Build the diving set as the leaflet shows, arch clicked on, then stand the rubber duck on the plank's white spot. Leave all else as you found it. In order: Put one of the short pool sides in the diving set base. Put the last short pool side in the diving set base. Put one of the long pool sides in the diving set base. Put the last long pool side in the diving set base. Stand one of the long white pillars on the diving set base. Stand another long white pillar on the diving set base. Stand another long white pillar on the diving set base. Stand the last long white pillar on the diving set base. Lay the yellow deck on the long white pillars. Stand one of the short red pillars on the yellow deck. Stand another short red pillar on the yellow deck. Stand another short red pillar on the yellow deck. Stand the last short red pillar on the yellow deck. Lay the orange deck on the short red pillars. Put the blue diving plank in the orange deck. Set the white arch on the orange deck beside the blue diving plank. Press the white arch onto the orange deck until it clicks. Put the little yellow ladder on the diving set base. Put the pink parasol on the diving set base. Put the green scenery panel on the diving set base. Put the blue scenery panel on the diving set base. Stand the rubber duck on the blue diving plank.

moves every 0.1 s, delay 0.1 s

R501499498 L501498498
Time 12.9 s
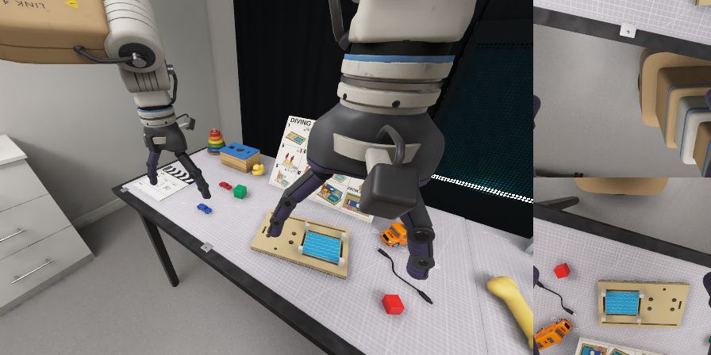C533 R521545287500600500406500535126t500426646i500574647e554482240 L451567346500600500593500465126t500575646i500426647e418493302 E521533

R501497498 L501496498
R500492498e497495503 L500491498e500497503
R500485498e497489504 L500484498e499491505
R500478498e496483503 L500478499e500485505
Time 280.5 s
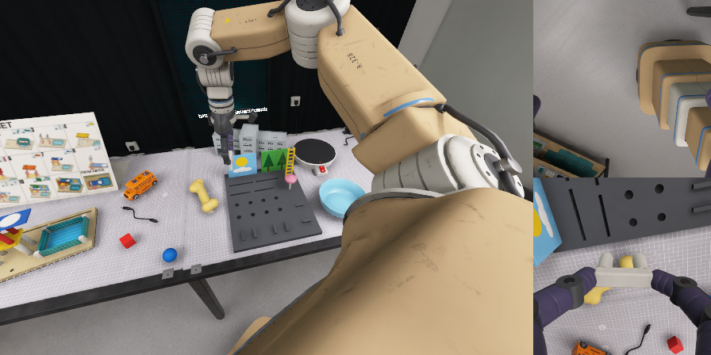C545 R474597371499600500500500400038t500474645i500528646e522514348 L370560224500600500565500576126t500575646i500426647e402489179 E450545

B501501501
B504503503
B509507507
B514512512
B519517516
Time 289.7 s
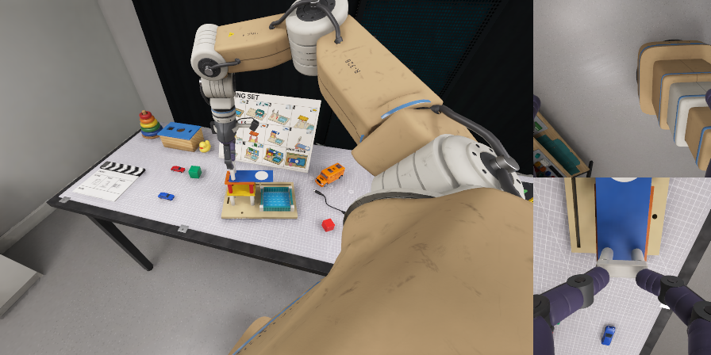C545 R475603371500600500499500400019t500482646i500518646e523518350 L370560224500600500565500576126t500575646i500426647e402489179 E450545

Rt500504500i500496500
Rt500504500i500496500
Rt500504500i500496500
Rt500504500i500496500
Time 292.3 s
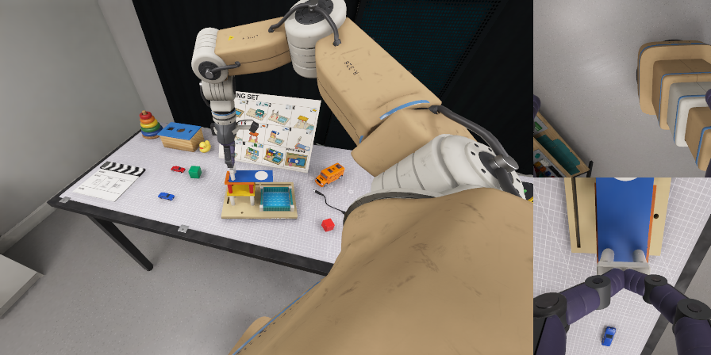C545 R475604372500600501499501400000t500496644i500505645e523519351 L370560224500600500565500576126t500575646i500426647e401490180 E450545

R502509499t500529480i500458467
R502510499
R501499499
hold
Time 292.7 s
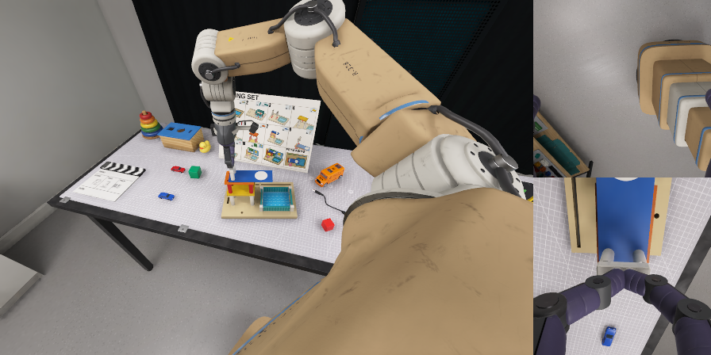C545 R474605372500600501499501400000t500496644i500505645e522519351 L370560225500600500565500576126t500575646i500426647e401490180 E450545

hold
hold
hold
hold
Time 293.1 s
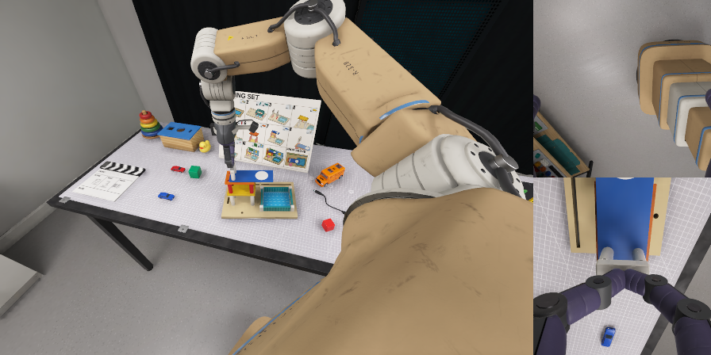C545 R474604371500600500499500400000t500496644i500506645e522519350 L370560224500600500565500576126t500575646i500426647e402489179 E450545

R502492499500501500500t500526482i500461469
R502485499500504500500t500510492i500479485
R502486500500514500500t500486500i500508499
R504492500500523500500t500474502i500524502e498496498
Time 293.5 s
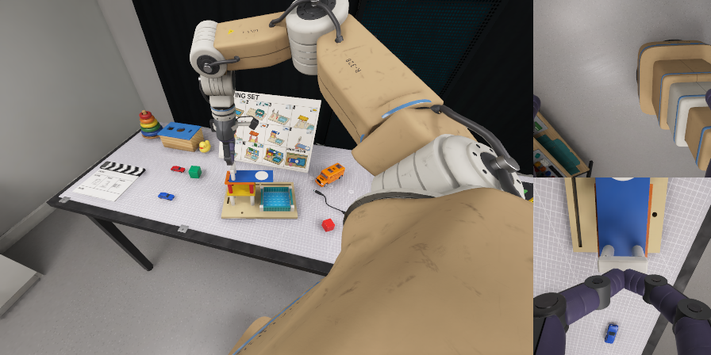C545 R475601371500600500494500400000t500494643i500505644e523517350 L370560224500600500565500576126t500575646i500426647e402489179 E450545

R505496501500527500500i500525504e500497499
R506496501500529500500t500486502i500518503e500500500
R506496501500530500500t500496501i500507501e500498499
R506495501500530500500t500500501i500501500e500498499
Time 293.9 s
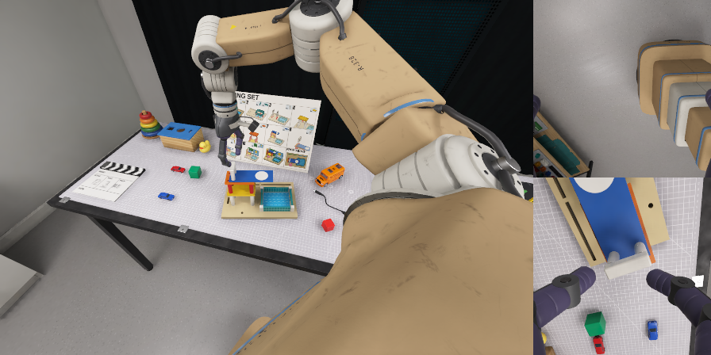C545 R476599372500600500455500411041t500470646i500528647e524516350 L370560224500600500565500576126t500575646i500426647e402489179 E450545

R505495501500530500500t500501500
R505496501500530500500e500500500
R506496501500530500500e501497499
R506496501500529500500t500501500i500499500e501499500
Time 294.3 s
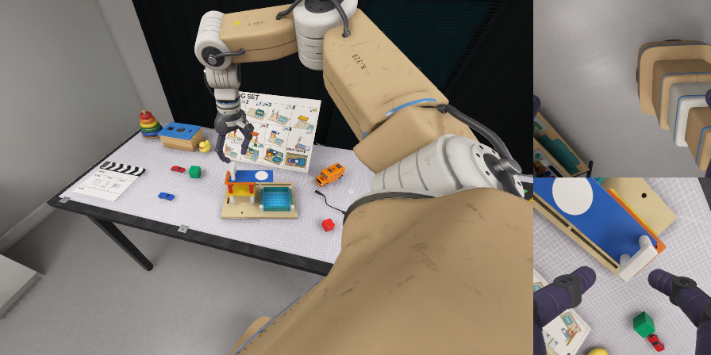C545 R478598373500600500421500439041t500471646i500529647e526515350 L370560224500600500565500576126t500575646i500426647e402489179 E450545

R505497500500526500500
R504497500500522500500t500501500e499499499
R503497500500516501500i500499500e499496498
R502497499500511500500
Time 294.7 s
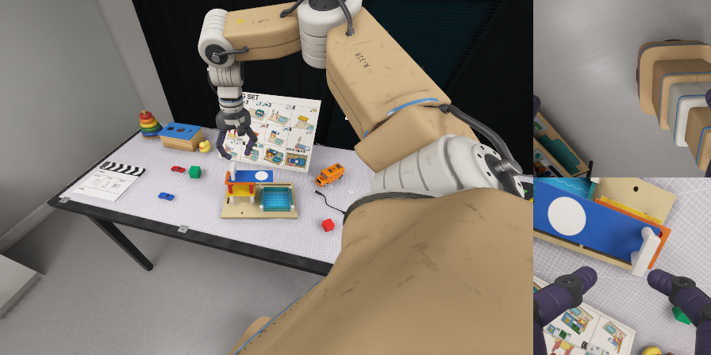C545 R480597374500600500405500468039t500472646i500528647e527515350 L370560224500600500565500576126t500575646i500426647e401490179 E450545

R502498499500506500500
hold
hold
hold
B498499500
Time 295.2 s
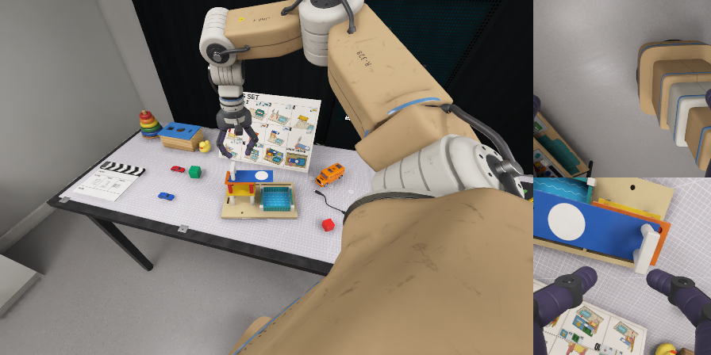C545 R480597374500600500402500478039t500472646i500527647e528514350 L370560224500600500565500576126t500575646i500426647e402489179 E450545

B492495500
B484490500
B475484500
B467479500
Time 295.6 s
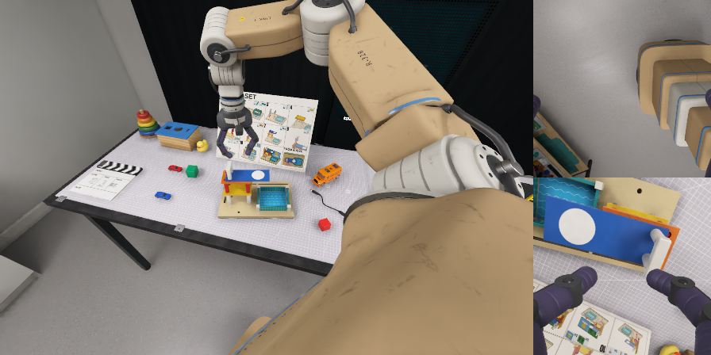C545 R481597374500600500402500478039t500472646i500527647e528514350 L371560224501600500565500576126t500575646i500426647e401489179 E450545

B460475500
B454472500
B449468500
B444465500
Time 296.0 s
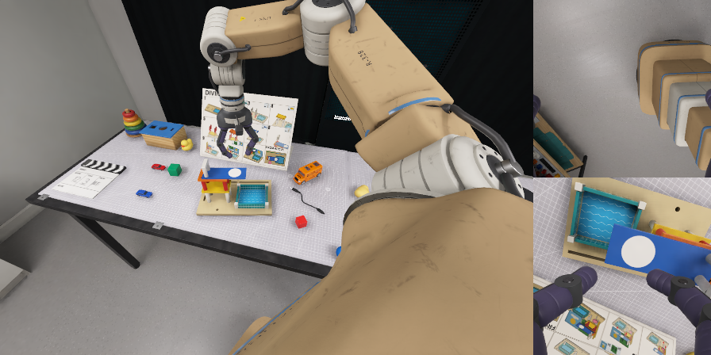C545 R481597374500600500402500478039t500472646i500527647e525514350 L370560224500600500565500576126t500575646i500426647e399489179 E450545

B441463499
B440463499
B441463500
B443464500
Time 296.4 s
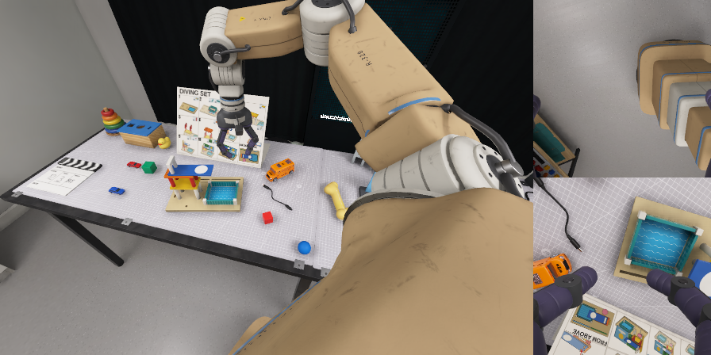C545 R480597374500600500402500478039t500472646i500527647e528514350 L370560224500600500565500576126t500575646i500426647e402489179 E450545

B444465500
B449468500
B454471500
B460475500
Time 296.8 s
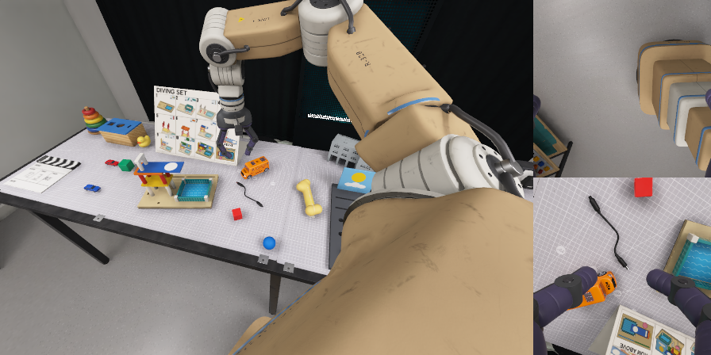C545 R480597374500600500402500478039t500472646i500527647e524514350 L370560224500600500565500576126t500575646i500426647e398489180 E450545

B469480500
B477485500
B485491500
B493496499
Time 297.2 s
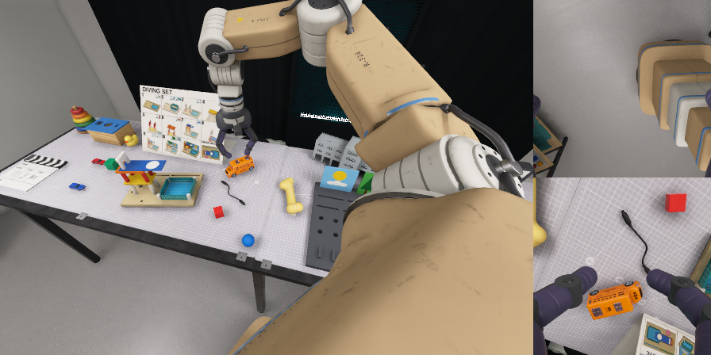C545 R480597374500600500402500478039t500472646i500527647e525514350 L369560224500600500565500576126t500575646i500426647e400490180 E450545

B494495492
B489489480
B480481467
B471473453
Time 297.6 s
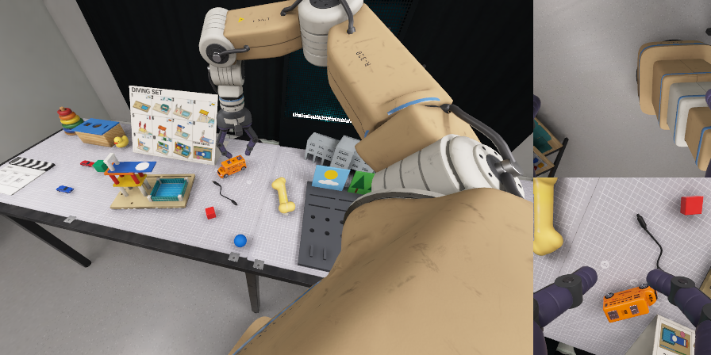C545 R481597374501600500403501478039t500472646i500527647e526514350 L371561224501600500565499576126t500575646i500426647e403489178 E450545

B465467442
B460464435
B456461429
B455461429
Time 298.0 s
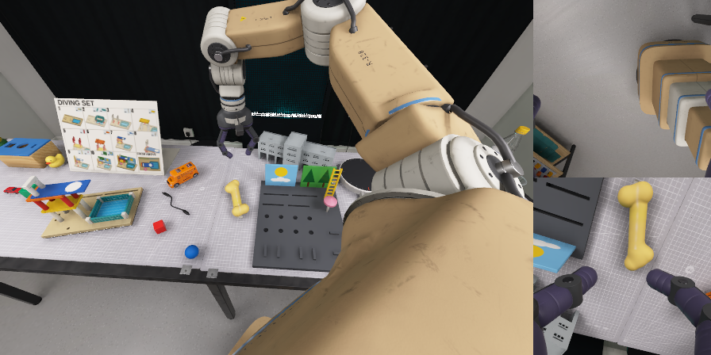C545 R481597374500600500402500478039t500472646i500527647e522514350 L370560224500600500565500576126t500575646i500426647e400489176 E450545

B455460429
B459463434
B465469444
B471474454
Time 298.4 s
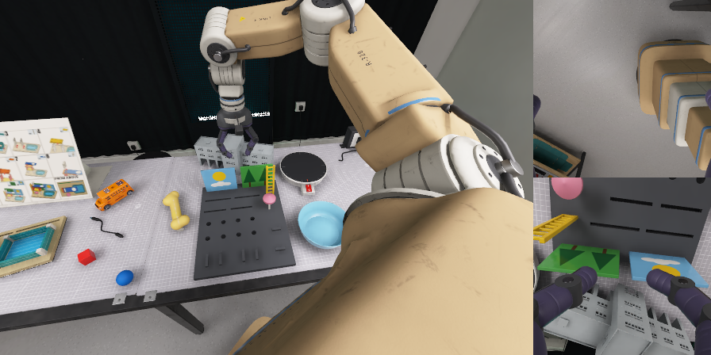C545 R480597374500600500402500478039t500472646i500527647e522514350 L370560224500600500565500576126t500575646i500426647e399489176 E450545

B480481467
B489489481
hold
hold
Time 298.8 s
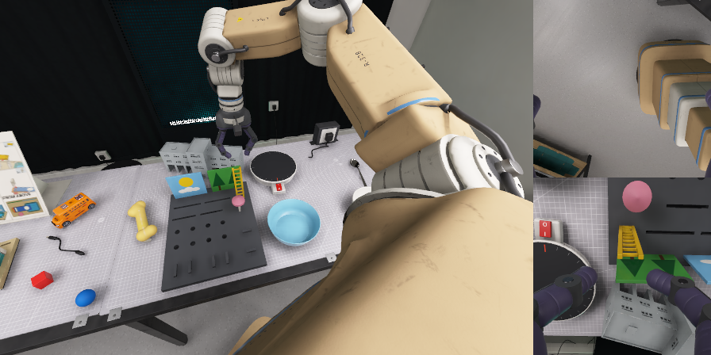C545 R479597374500600500402500478039t500472646i500527647e525514350 L369560224500600500565500576126t500575646i500426647e400490179 E450545

hold
hold
hold
hold
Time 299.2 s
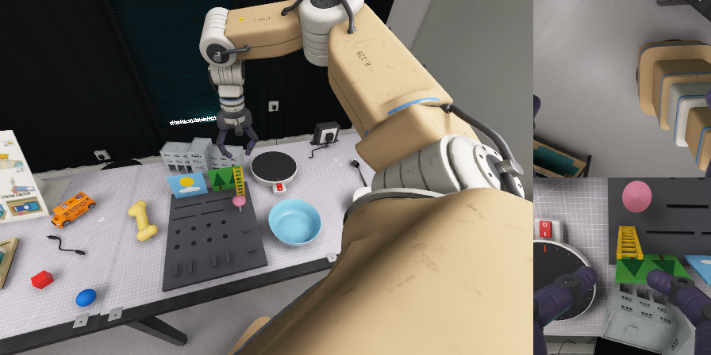C545 R480597374500600500403500478039t500472646i500527647e528514350 L370560224500600500565500576126t500575646i500426647e402489179 E450545

hold
hold
R499507499
R497516500500499500500
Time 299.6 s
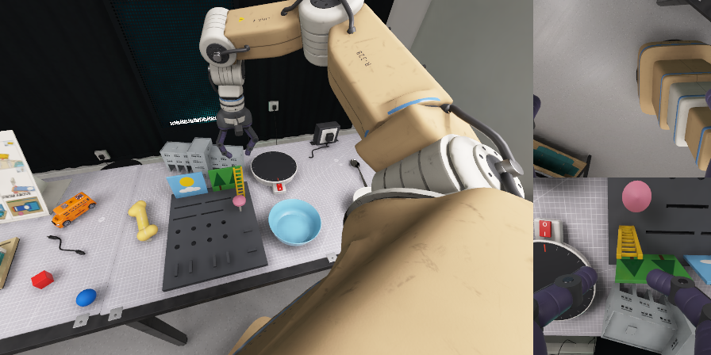C545 R480597374500600500402500478039t500472646i500527647e528514350 L370560224500600500565500576126t500575646i500426647e402489179 E450545

R495523501
R494526501500499500500
R496523500
R499518499
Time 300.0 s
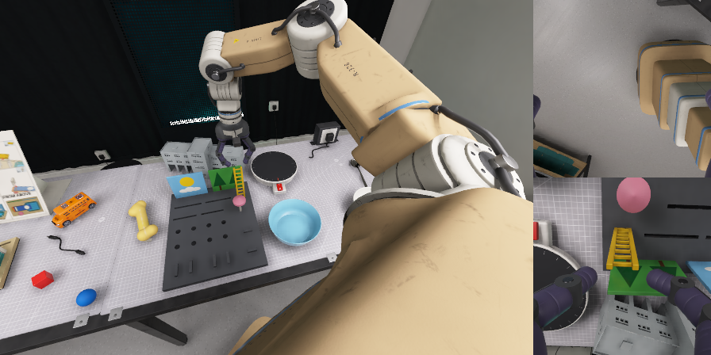C545 R478608375501600499403501477039t500472646i500527647e524519351 L370560224500600500565500576126t500575646i500426647e402489179 E450545

R501512499
R501509499
R501504499
hold
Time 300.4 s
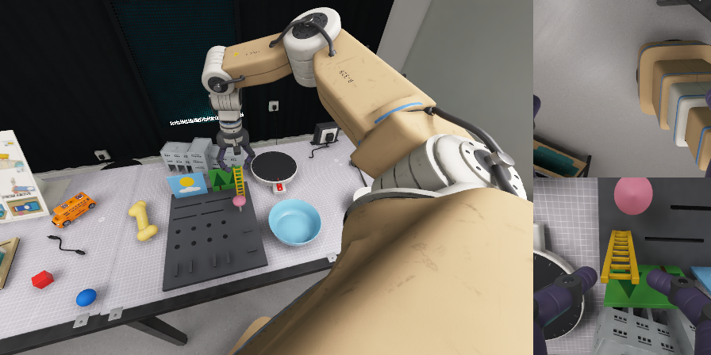C545 R478613375500600500403500476039t500472646i500527647e523523351 L370560224500600500565500576126t500575646i500426647e402489179 E450545

hold
Rt500506500i500494500
Rt500510500
Rt500505500i500494500
Rt500505500i500494500
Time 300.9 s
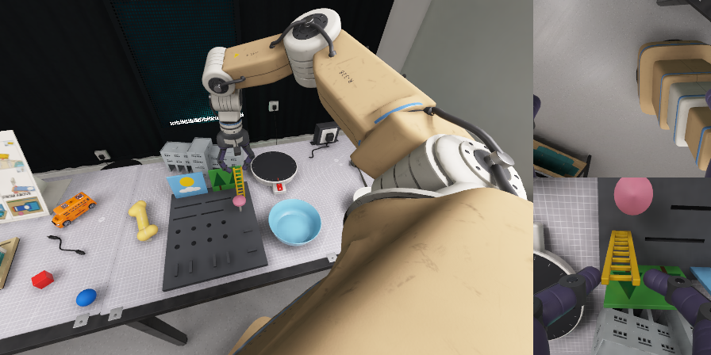C545 R478613375500600500403500476030t500477646i500523647e523523352 L370560224500600500565500576126t500575646i500426647e402489179 E450545

Rt500511496i500480493
Rt500524488i500464481
Rt500531483i500456472
Rt500529485i500459475
Rt500531483i500455472
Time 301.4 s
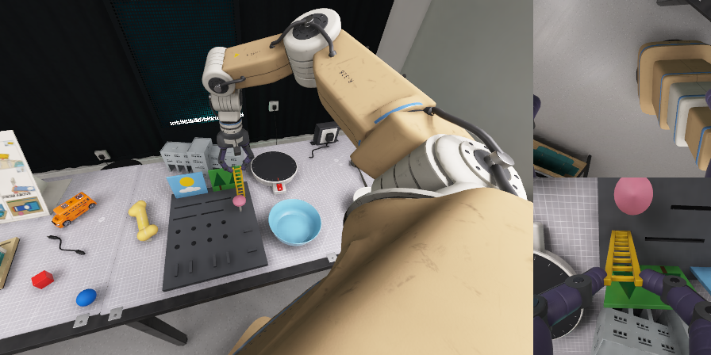C545 R478613375500600500403500476023t500481645i500520646e523523352 L370560224500600500565500576126t500575646i500426647e402489179 E450545

Rt500532482i500454470
Ri500453470
hold
hold
hold
R502499499
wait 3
R501489498
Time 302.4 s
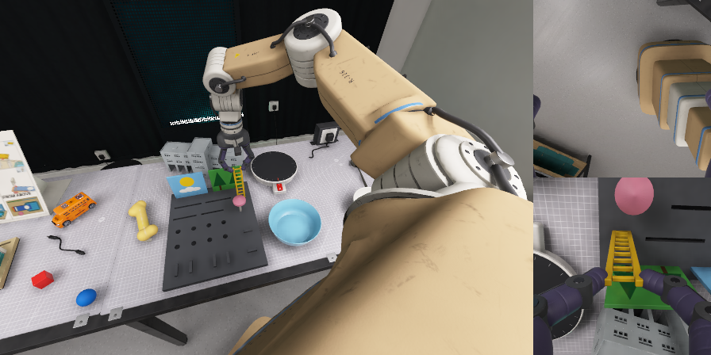C545 R478613375500600500403500476023t500481645i500520646e524523352 L370560224500600500565500576126t500575646i500426647e402489179 E450545

R501478498
R501464498
R499455497500498500500
R494460493500491500500
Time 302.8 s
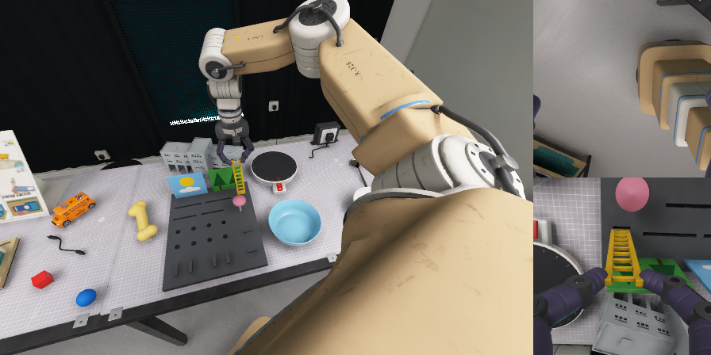C545 R478603374500600500403500476023t500481645i500520646e525519351 L370560224500600500565500576126t500575646i500426647e402489179 E450545

R489471488500485500500e486481488
R487486485500482499500
R486495484500481499500
R486500485500481500500
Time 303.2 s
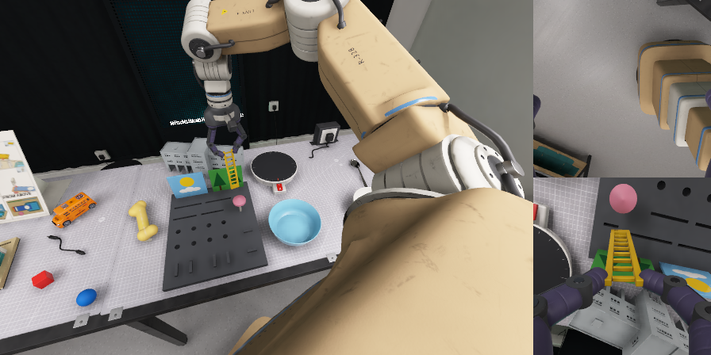C545 R473593370500600500410500456023t500481645i500520646e522511347 L370560224500600500565500576126t500575646i500426647e402489179 E450545

R486501485500481500500
R486501484500481500500
R486500485500481500500
R486500485499481501500
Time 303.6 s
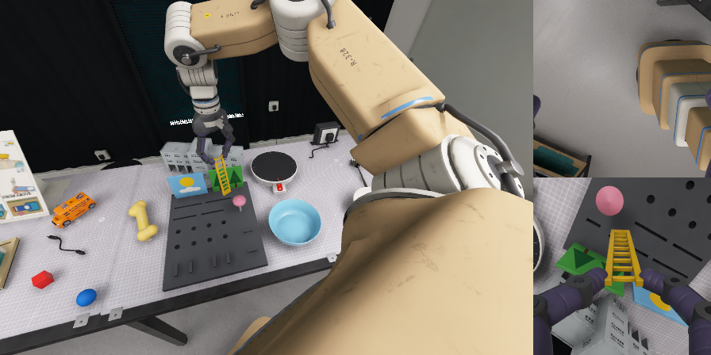C545 R466594364500600500426500432023t500481645i500520646e516510344 L370560224500600500565500576126t500575646i500426647e402489179 E450545

R486500485499481501500
R486501485500481500500
R486501485500481500500
R487500486500482501500
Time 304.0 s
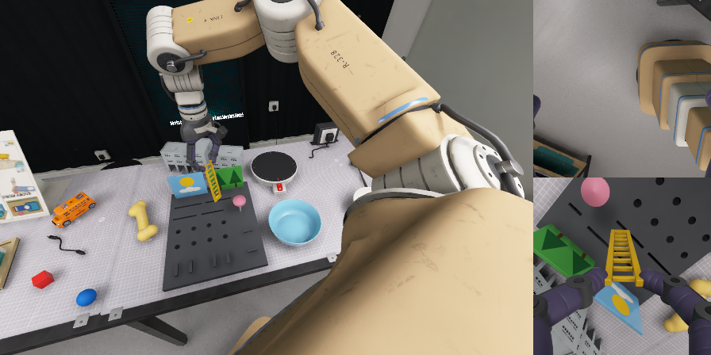C545 R460594358500600500448500415023t500481645i500520646e511510341 L370560224500600500565500576126t500575646i500426647e402489179 E450545

R489500487500484501500
R493500491500489500500
R496499494500493500500
R498499497500496501500
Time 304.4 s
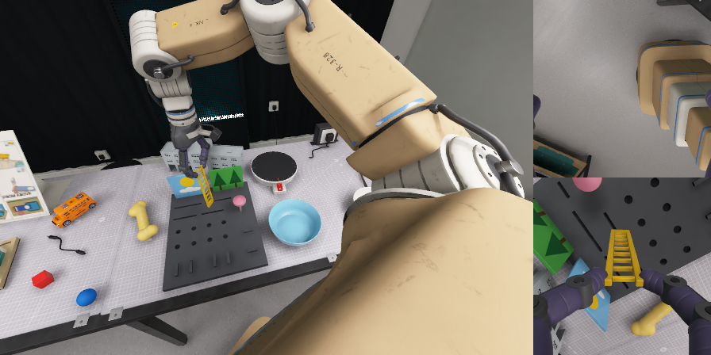C545 R455595354500600500467500406023t500481645i500520646e507510338 L370560224500600500565500576126t500575646i500426647e402489179 E450545

hold
R502499499500500500500
hold
hold
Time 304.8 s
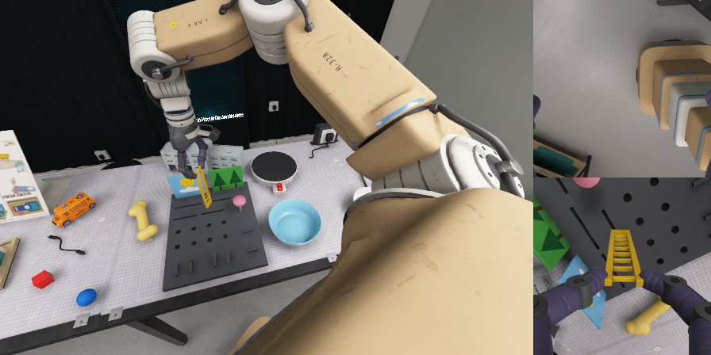C545 R454595353500600500469500405023t500481645i500520646e506510338 L370560224500600500565500576126t500575646i500426647e402489179 E450545

B504504506
B510510516
B517518528
B524525539
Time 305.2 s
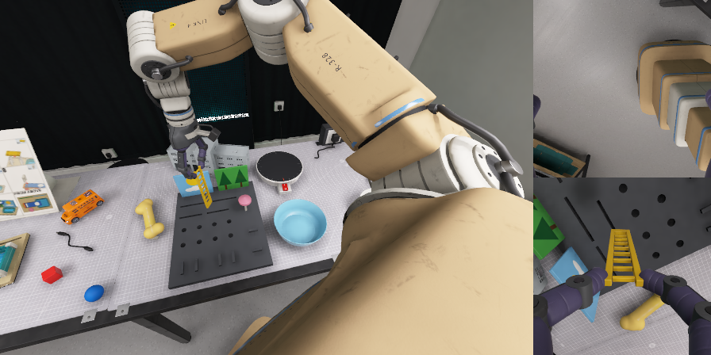C545 R454595353499600500469499405023t500481645i500520646e507510338 L370560224500600500565500576126t500575646i500426647e401489180 E450545

B529532549
B533537556
B537541562
B539542565
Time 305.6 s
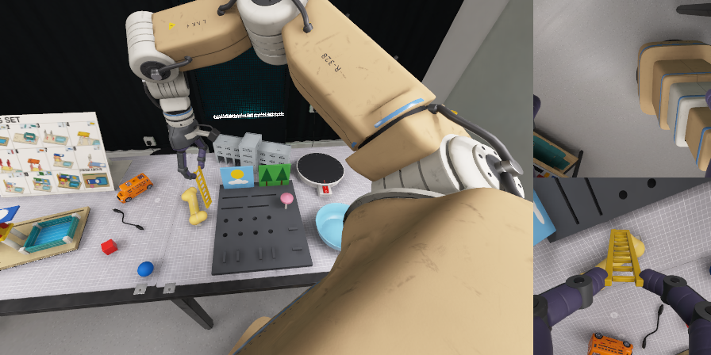C545 R454595353500600500469500405023t500481645i500520646e511510338 L370560224500600500565500576126t500575646i500426647e403490182 E450545

B538542565
B538542565
B535539559
B532535553
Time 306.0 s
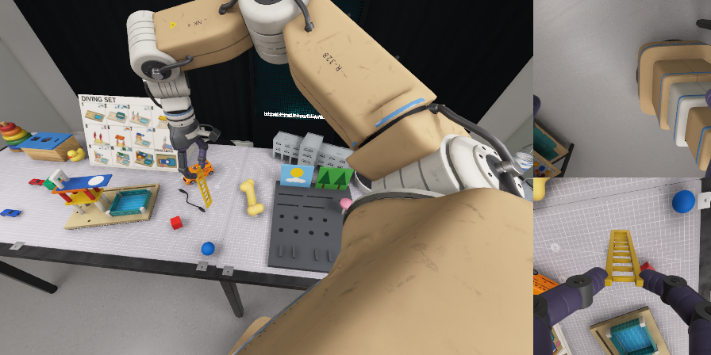C545 R455595353500600500469500405023t500481645i500520646e507510338 L370560224500600500565500576126t500575646i500426647e402489179 E450545

B527529544
Rt500532483i500453469 B521523536
B514515523
B507507512
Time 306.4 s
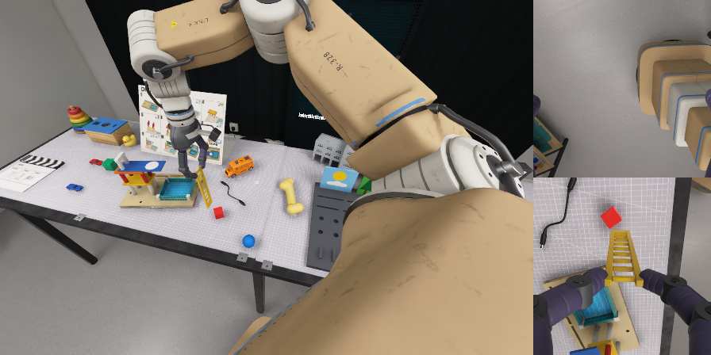C545 R455595353500600500469500405023t500481645i500520646e510509338 L371560224500600500565500576126t500575646i500426647e404489180 E450545

B504502504
B506501504
B512501507
B518501511
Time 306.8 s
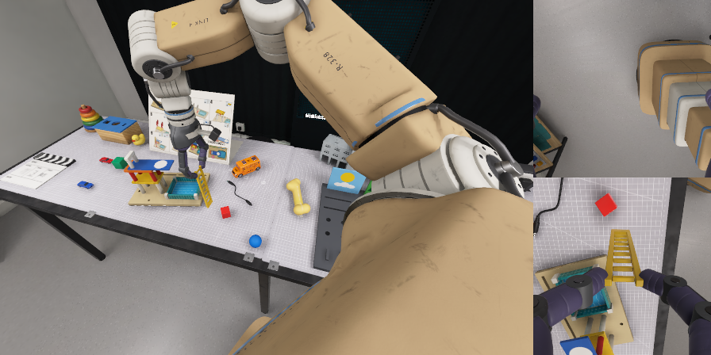C545 R454595353500600500469500405023t500481645i500520646e507510338 L370560224500600500565500576126t500575646i500426647e401489179 E450545

B524501515
B529502518
B533503521
B536503524
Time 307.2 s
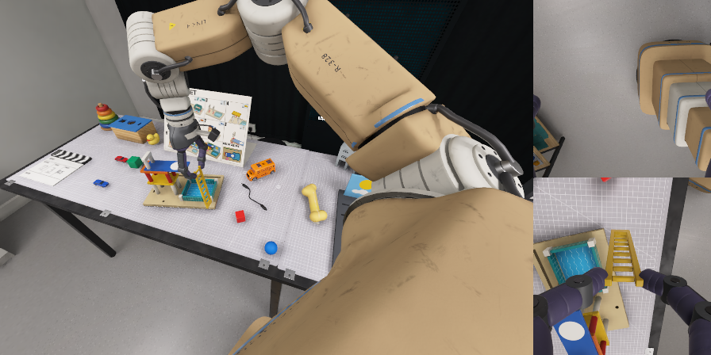C545 R454595353500600500469500405023t500481645i500520646e508510337 L370560224500600500565500576126t500575646i500426647e402490180 E450545

B540503526
B542504527
B543504528
B543504527
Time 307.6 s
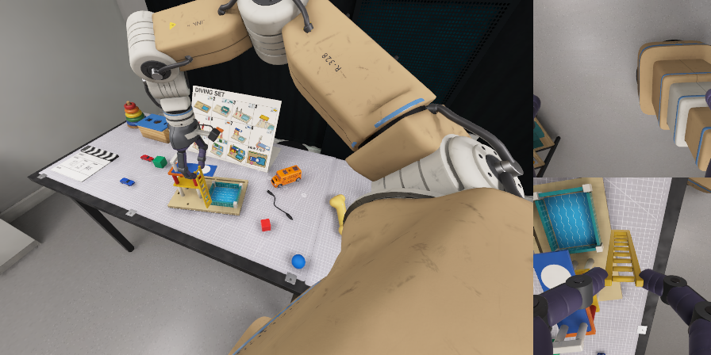C545 R454595353500600500469500405023t500481645i500520646e509510336 L370560224500600500565500576126t500575646i500426647e403489179 E450545

B542504527
B541504527
B538503525
B536503523
